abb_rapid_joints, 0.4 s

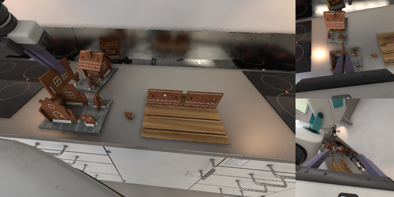R joints 19 50 60 132 -40 88 -21, 234 -238 414, 36 93 -7, 88 -32 35, 128. L joints 85 102 -52 125 -88 98 42, 351 481 229, 41 16 -90, 35 -94 0, 7. Torso joints 390. Base. Head 25 44. Camera 144 35 454, 64 31 -70, 43 -90 0
T_ROB_R: MoveAbsJ [19.0,49.7,60.4,132.4,-40.2,87.8,-20.9], vmax, fine, tool0;
T_ROB_R: g_MoveTo 128.0;
T_ROB_L: MoveAbsJ [84.8,102.3,-51.7,124.5,-88.0,97.7,42.0], vmax, fine, tool0;
T_ROB_L: g_MoveTo 6.7;
Set_torso [389.8];
Set_base [0.0,0.0,0.0];
Set_head [25.4,44.5];

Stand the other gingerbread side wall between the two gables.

T_ROB_L: MoveAbsJ [84.2,103.4,-52.9,125.3,-88.4,95.6,41.9], vmax, fine, tool0;
T_ROB_L: g_MoveTo 7.8;
Set_base [-0.2,0.0,0.0];
Set_head [25.3,44.4];
